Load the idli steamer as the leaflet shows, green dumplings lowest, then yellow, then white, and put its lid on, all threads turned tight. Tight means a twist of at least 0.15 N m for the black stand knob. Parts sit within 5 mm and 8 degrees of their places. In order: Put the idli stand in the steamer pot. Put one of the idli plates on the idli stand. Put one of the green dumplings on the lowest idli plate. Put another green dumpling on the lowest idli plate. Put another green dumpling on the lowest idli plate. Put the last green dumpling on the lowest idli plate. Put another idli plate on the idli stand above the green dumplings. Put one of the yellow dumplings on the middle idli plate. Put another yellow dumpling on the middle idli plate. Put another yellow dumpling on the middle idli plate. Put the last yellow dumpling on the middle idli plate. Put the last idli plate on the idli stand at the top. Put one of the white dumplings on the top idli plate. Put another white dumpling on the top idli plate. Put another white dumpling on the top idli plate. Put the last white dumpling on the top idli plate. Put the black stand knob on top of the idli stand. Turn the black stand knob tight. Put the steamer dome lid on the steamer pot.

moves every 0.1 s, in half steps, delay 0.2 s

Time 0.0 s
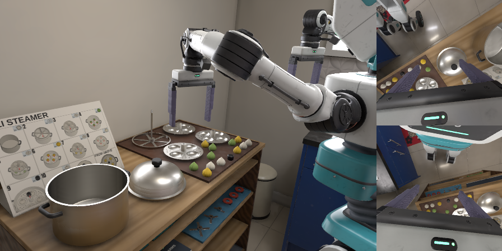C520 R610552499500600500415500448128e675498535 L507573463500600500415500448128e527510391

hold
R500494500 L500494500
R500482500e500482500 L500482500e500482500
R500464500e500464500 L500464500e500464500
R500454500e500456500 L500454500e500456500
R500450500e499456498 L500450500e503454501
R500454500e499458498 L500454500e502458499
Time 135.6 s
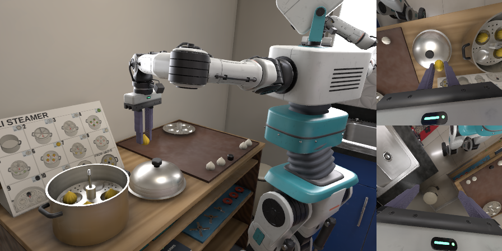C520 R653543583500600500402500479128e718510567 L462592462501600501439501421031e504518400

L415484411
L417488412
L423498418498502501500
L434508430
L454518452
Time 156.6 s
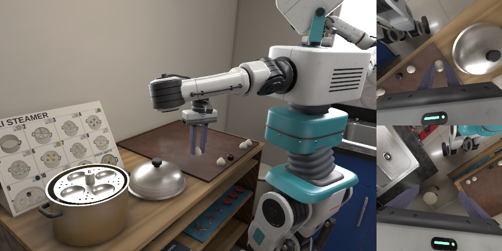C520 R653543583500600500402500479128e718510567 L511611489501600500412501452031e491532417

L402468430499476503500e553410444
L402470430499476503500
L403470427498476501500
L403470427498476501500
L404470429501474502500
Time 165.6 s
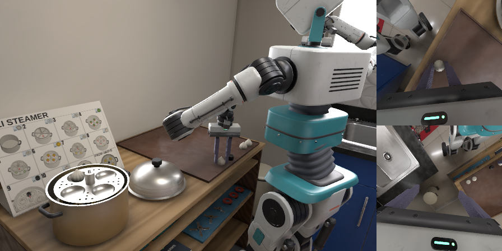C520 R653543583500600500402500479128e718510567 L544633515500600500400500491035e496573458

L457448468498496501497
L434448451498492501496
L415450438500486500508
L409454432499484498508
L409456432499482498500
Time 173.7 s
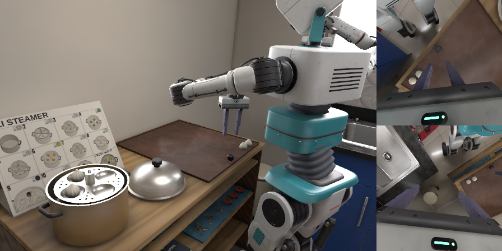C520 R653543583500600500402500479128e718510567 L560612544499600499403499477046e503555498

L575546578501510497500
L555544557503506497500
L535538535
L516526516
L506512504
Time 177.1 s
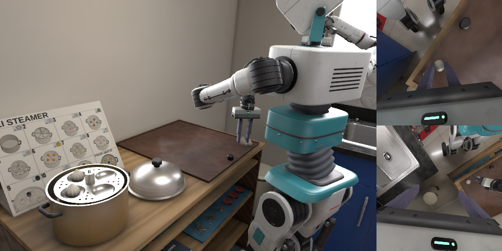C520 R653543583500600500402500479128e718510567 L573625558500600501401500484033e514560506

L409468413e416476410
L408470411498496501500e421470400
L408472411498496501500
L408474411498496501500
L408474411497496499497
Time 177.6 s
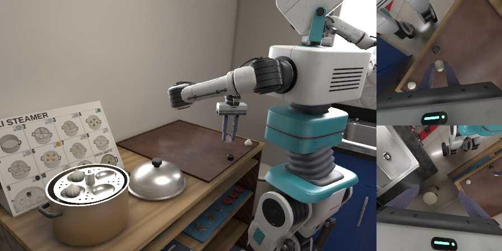C520 R653543583500600500402500479128e718510567 L548616534500600501402500481032e492554480

L408474411497496499496
L408476411498496501508
L410476410498494501500
L410474410498494501500
L410474410498494501500
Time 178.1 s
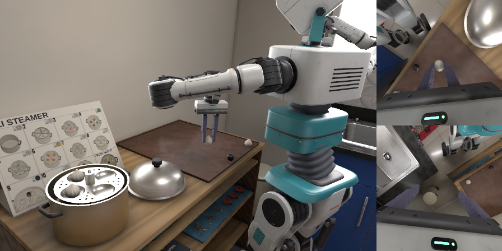C520 R653543583500600500402500479128e718510567 L523609509500600501403501477031e485541441

L411476408
L413476405498496501500
L413474407501494502500e564446398
L415474406501494502500
L416474404498494501500
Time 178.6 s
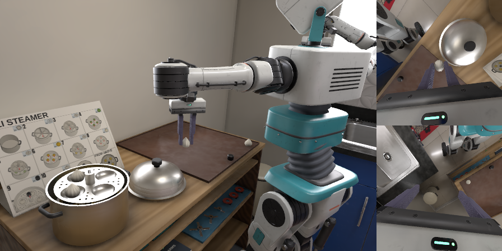C520 R653543583500600500402500479128e718510567 L497601481500600500404501472031e498524406

L418474401498496501500
L420474401498496501500e554480454
L425474397498496501500
L426476396499496503500
L430476393499496503500
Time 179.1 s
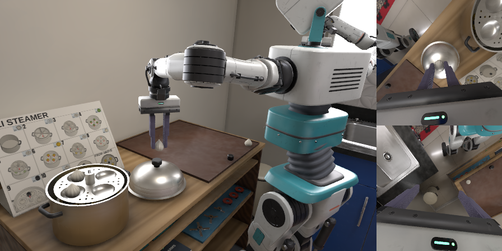C520 R653543583500600500402500479128e718510567 L477594457501600501405501468031e515516391

L433476392498496501500
L435480391e516500490
L435484391498498501500e507504496
L440496398499498503500e496504501
L447508412499498503500e491508503
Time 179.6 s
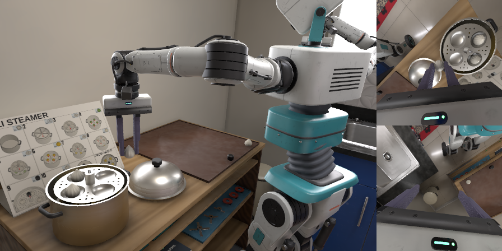C520 R653543583500600500402500479128e718510567 L458588426501600501406501465031e521514387

L464520443
L480526471
L492518488
L499506498498500501500
hold
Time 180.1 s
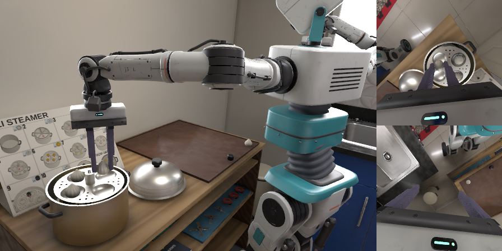C520 R653543583500600500402500479128e718510567 L448592409500600500407500464031e519516388

L499500503
L499504503
L501518502
L501534502
L501546502
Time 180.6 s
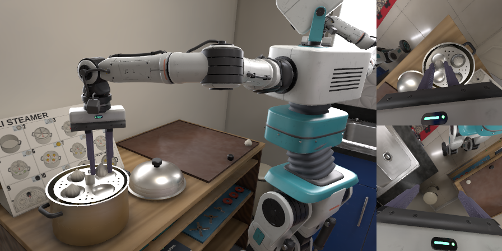C520 R653543583500600500402500479128e718510567 L448593409500600500407500463031e519516388

L499550503
L498540501
L500528500
L500514500
hold
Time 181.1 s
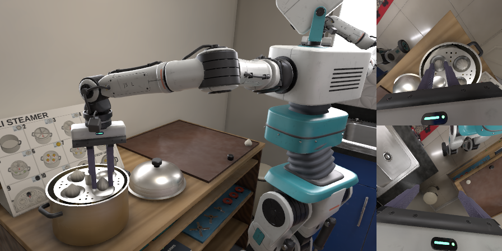C520 R653543583500600500402500479128e718510567 L448604409500600500407500463031e517518389

hold
L500500500500500500515
hold
hold
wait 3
L500496500
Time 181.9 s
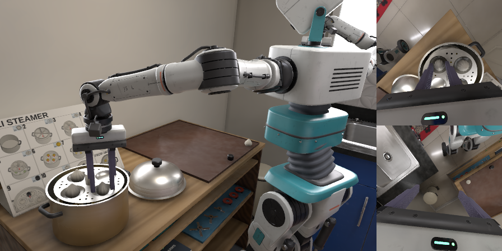C520 R653543583500600500402500479128e718510567 L448605409500600500407500463046e517518389

L500476500
L503454501
L509438514
L519436530
L537452559
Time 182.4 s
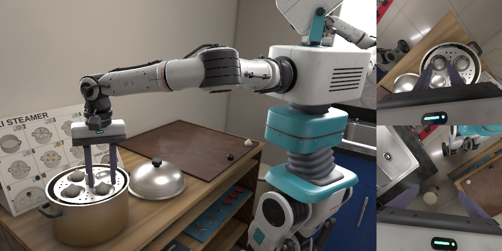C520 R653543583500600500402500479128e718510567 L448598410500600500407500463046e519516388

L554474589
L562492606500498500500e502500499
L565504611
L567512610501498497500
L569518610
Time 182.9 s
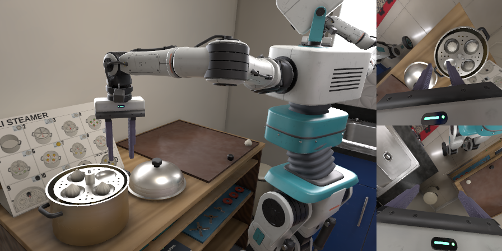C520 R653543583500600500402500479128e718510567 L462590434499600499407499463046e521514387

L572520611502496499500
L575520608e455518530
L576518605501498497500e447524537
L577518603501498497500e440528548
L580520599502496499500e437534562
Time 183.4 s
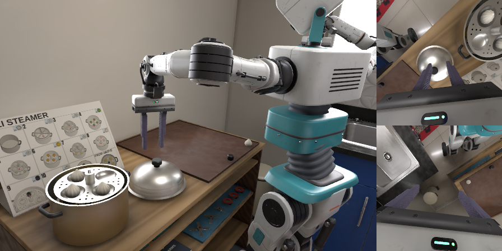C520 R653543583500600500402500479128e718510567 L482595464499600499408499460046e509518395

L582518599e433542576
L584518598501498497500
L585518595501496497500
L587518595
L587518595502496499500
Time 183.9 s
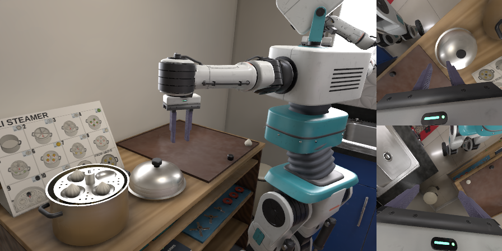C520 R653543583500600500402500479128e718510567 L503599489500600499409499458046e490530419

L589518594e473552643
L591518594502498499500e488546646
L590518592502496499500
L592518591
L592518591
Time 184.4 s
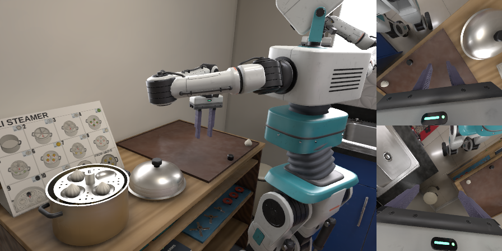C520 R653543583500600500402500479128e718510567 L527604515500600500410500456046e485546459

L592518591502498499500
L594520590
L594520588502498499500
L592522589502498499500
L592524589501498497500e582506590
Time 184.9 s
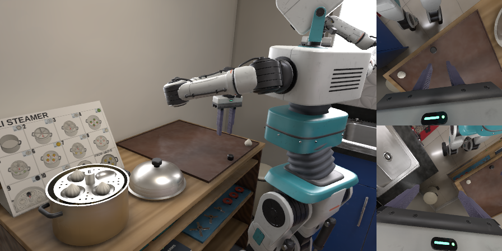C520 R653543583500600500402500479128e718510567 L553610540499600499412499453046e500554494

L592528589501498497500
L589530588
L581534582
L570538569504500499500
L546538548
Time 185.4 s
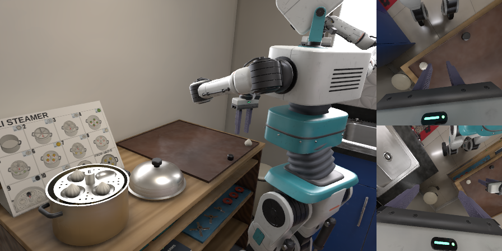C520 R653543583500600500402500479128e718510567 L578617565500600499413499452046e525556516

L524532528
L508520512502500499500
L501506504
hold
hold
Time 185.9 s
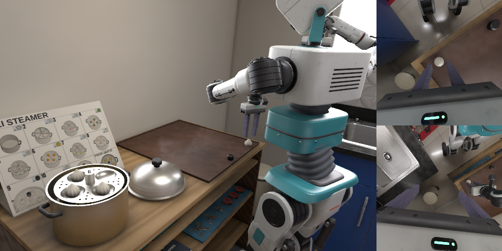C520 R653543583500600500402500479128e718510567 L587625574500600499413499451046e535558520

L500522500
L502546499
L502550499
L500540500
L500524500
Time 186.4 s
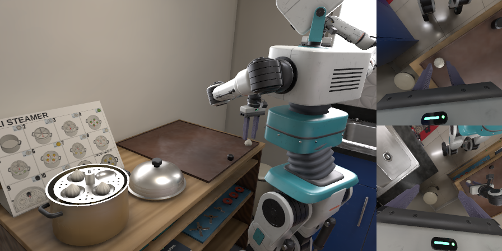C520 R653543583500600500402500479128e718510567 L587631574500600500413500451046e536561519

hold
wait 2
L500500500500500500497
L500500500500500500496
hold
hold
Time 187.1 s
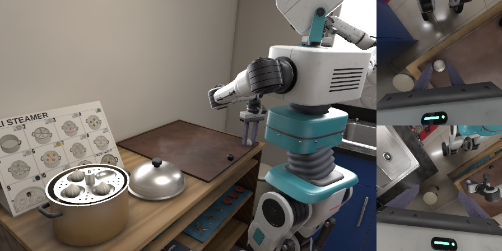C520 R653543583500600500402500479128e718510567 L587635574500600500413500451046e537563518

L500500500500500500497
hold
L500500500500500500497
hold
L500500500500500500497
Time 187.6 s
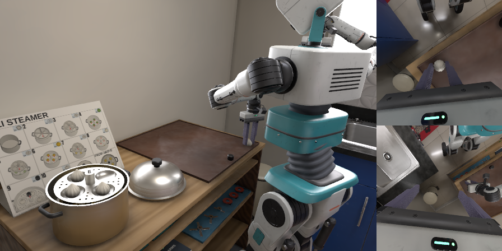C520 R653543583500600500402500479128e718510567 L587635574500600500413500451037e537563518

hold
L500490500e494490502
L500474500500500500497e491482505
L491460492
L478452478
L455454456
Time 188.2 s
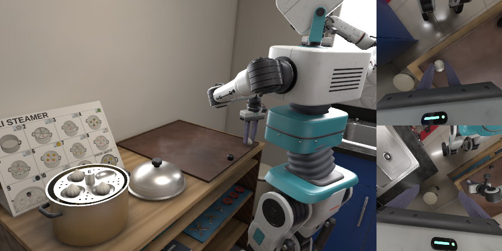C520 R653543583500600500402500479128e718510567 L587631574500600500413500451034e534560519

L432458432500500500497
L417464418500502500496
L413468411497502499508e402488430
L411472408496502499508
L410472410
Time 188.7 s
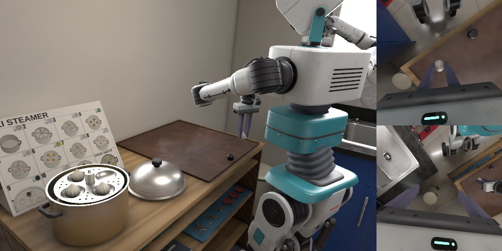C520 R653543583500600500402500479128e718510567 L570620557500600501412501452031e511558505

L408474409498502501500
L409476406498502501500
L410476408498504501500
L410476408
L410476408496502501500e457454369
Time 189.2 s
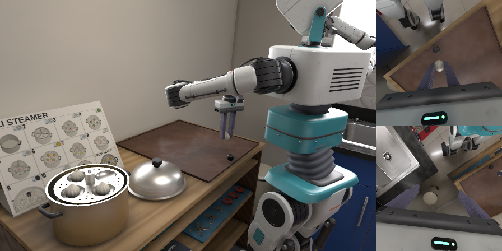C520 R653543583500600500402500479128e718510567 L546612532500600501411501454031e490552476

L410476408496502501500
L410476408498504501500
L410476408
L410474410498504501500
L410474410
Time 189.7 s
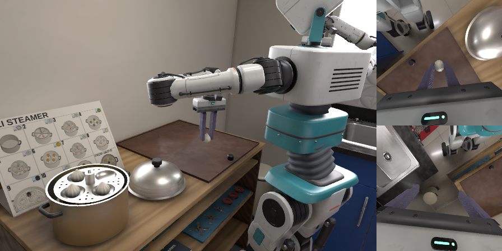C520 R653543583500600500402500479128e718510567 L521605507500600501410500457031e485539436

L408476409498502501500
L408476409500502500500
L410474408500504500500
L410474410e560466429
L410474410499502503500e553480446
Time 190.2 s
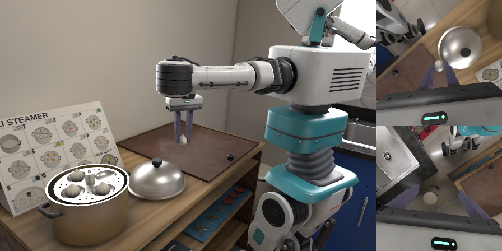C520 R653543583500600500402500479128e718510567 L496598481501600501409501459031e500522404

L410476408499504503500
L410476408
L410478410498502501500
L408480411498502501500
L408484409
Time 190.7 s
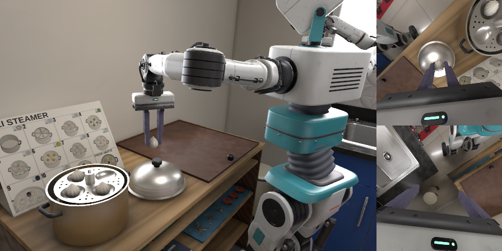C520 R653543583500600500402500479128e718510567 L471591456501600501408501461031e512517393

L413492411499504503500e496508501
L420502420
L437512439
L460522463
L480520484
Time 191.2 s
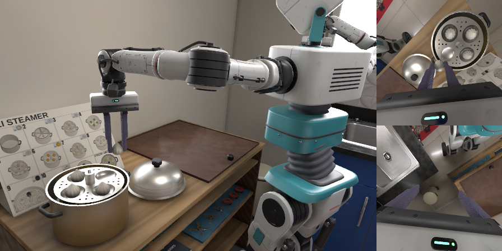C520 R653543583500600500402500479128e718510567 L448589432501600501407501463031e511518393

hold
hold
L500500500
hold
L498510501
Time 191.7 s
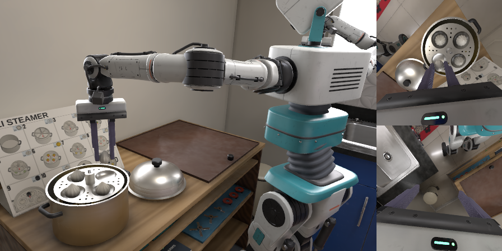C520 R653543583500600500402500479128e718510567 L444592428500600500407500463031e510518394

L498526501
L500540500
L500550500
L501546502
L500534500
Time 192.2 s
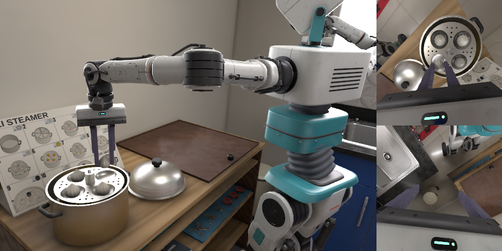C520 R653543583500600500402500479128e718510567 L444599428500600500407500463031e509519395

L500520500
L500508500
hold
L500500500
hold
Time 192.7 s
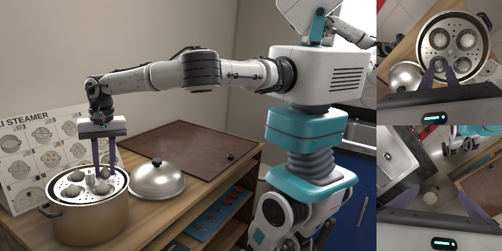C520 R653543583500600500402500479128e718510567 L444605428500600500407500463031e509520395

L500500500500500500515
hold
hold
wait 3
L500476500
L501454502
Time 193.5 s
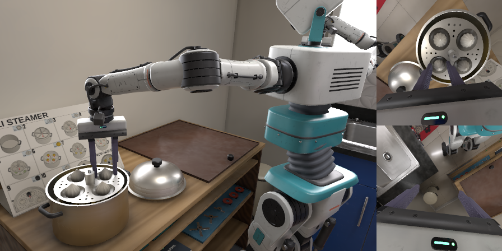C520 R653543583500600500402500479128e718510567 L444605428500600500407500463046e509520395

L512450511
L527458524
L552472546500498500500
L573488566499496498500e515496489
L587496576499496498500e513502489
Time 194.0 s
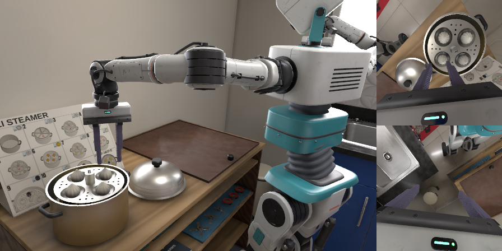C520 R653543583500600500402500479128e718510567 L452594436500600500407500462046e512517393

L594500582500494500500
L596504583502492499500
L597508585501492497500
L597510585501492497500
L597510585501492497500
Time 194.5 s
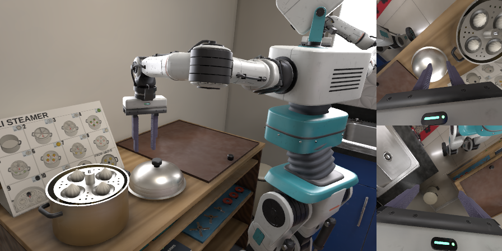C520 R653543583500600500402500479128e718510567 L475594457499600500410499457046e513517392

L597510585501492497500
L597512585501492497500
L594516584501490497500
L594518584501490497500
L594518584501490497500
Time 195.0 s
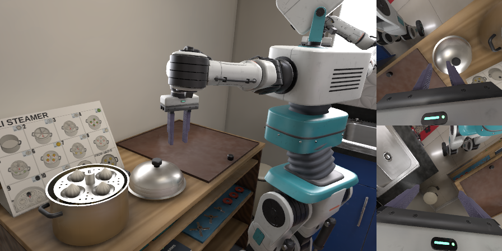C520 R653543583500600500402500479128e718510567 L504598483500600500414499449046e499523406

L594520582500490500500e440566628
L594524582500492500500e454564643
L594528584502492499500e471558651
L594534582501492497500e492558651
L593538580501492497500e514562645
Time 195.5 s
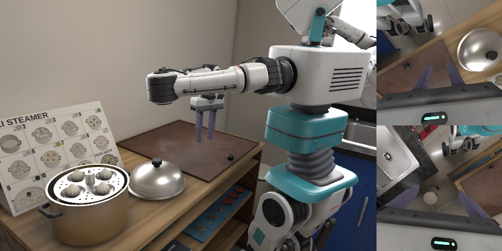C520 R653543583500600500402500479128e718510567 L527604503499600500418499443046e484541443

L590544579502492499500e529560636
L587550576502494499500
L578556566501496497500
L562558553501496497500
L539552533
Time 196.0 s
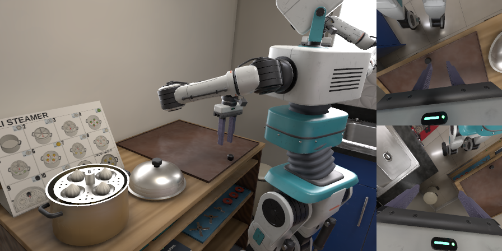C520 R653543583500600500402500479128e718510567 L551617524500600499422499438046e493556479

L518540517
L504522507502500499500
hold
hold
hold
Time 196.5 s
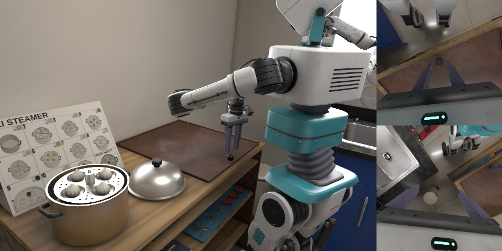C520 R653543583500600500402500479128e718510567 L557626529500600500422500437046e497562484

L499522498
L499542498
L499546498
L500538500
L502522499
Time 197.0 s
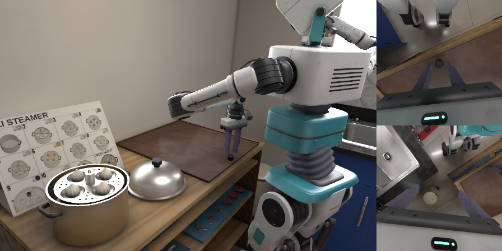C520 R653543583500600500402500479128e718510567 L556633529500600500422500437046e498565482

L502508499
hold
hold
L500498500500500500460
L500498500500500500460
L500500500500500500460
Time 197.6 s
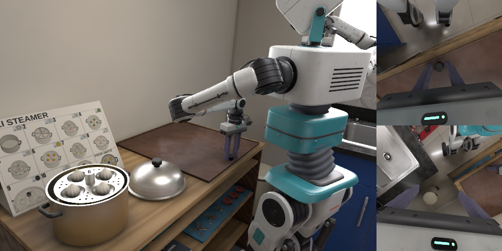C520 R653543583500600500402500479128e718510567 L557636529500600500422500437046e499566481

hold
hold
L500500500500500500471
L500498500
L500482500
L496464499e491480505
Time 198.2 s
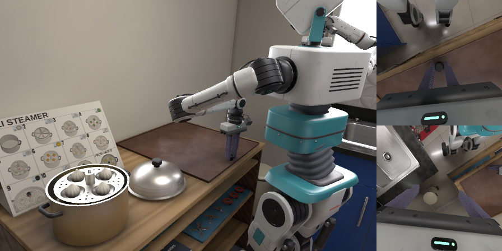C520 R653543583500600500402500479128e718510567 L557636529500600500422500437029e499566481

L481454487500498500500e480470492
L464448474500492500500
L438448456500478500500
L418450439498462501500
L407454432498452501500
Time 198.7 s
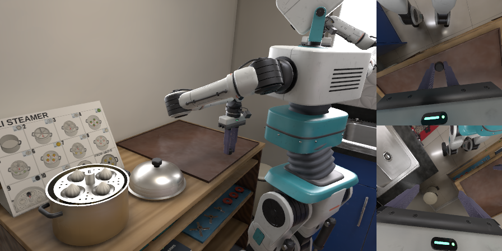C520 R653543583500600500402500479128e718510567 L551624525500600501425501433029e492558474

L405456431498444501500
L407460432498440501500
L412464435498438501500
L415466438500438500500
L419468441500438500500
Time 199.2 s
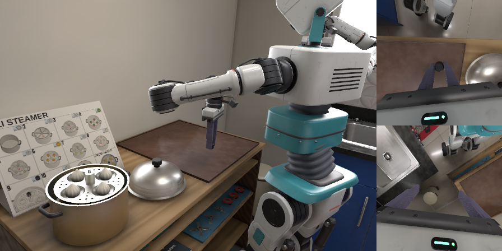C520 R653543583500600500402500479128e718510567 L523611505500600500474500404029e485544440

L424470444498438501500
L424470446498438501500
L426470445500438500500
L429472446500438500500
L431472445498438501500
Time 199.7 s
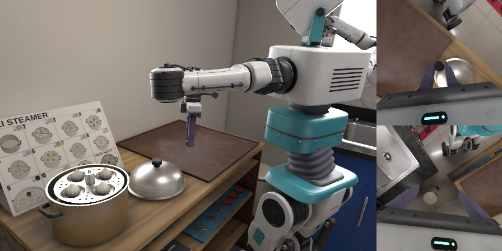C520 R653543583500600500402500479128e718510567 L504603490500600500527500404029e493528414

L431472445498440501500e536474450
L433472445500440500500
L434472442500438500500
L434472442498438501500
L433472440498438501500
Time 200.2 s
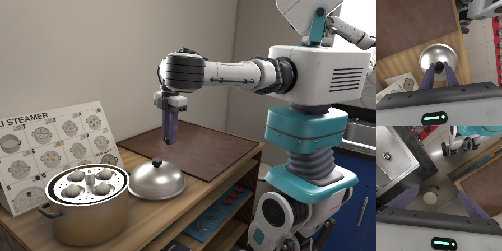C520 R653543583500600500402500479128e718510567 L485595475501600501577500436029e503520401

L432472439498438501500
L434470436499438503500e519494483
L434468430499440503500
L432468426500440500500
L432468420500438500500
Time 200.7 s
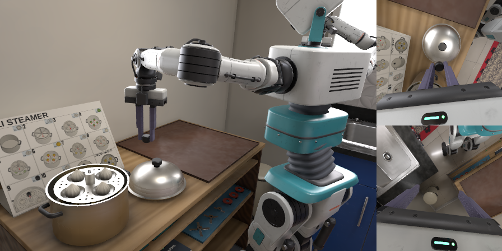C520 R653543583500600500402500479128e718510567 L464586455500600500600500497029e510516395

L430466414498438501500
L430466408498442501500
L431470403499446503500
L434482406499454503500
L442498416496464501500e483510512
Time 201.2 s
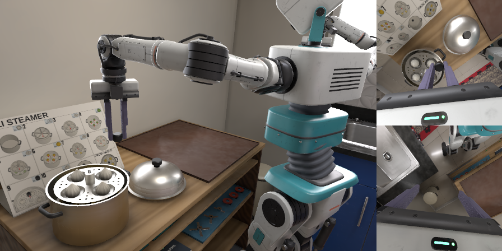C520 R653543583500600500402500479128e718510567 L447578433501600501588499548029e511514394

L460514444496480501500
L478524472
L490518491
hold
L501502502500500500500
